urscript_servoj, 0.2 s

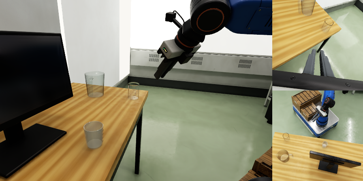R joints 43 -22 111 -37 68 -130, 478 -467 994, -9 -67 -74, -99 -2 14, 14. Camera 867 -25 1130, -51 -79 -33, -85 53 4
servoj([0.7443, -0.3819, 1.9431, -0.6392, 1.1825, -2.2648])
rq_move(227)

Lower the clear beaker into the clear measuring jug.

servoj([0.9091, -0.3105, 1.8870, -0.5009, 1.1299, -2.3850])
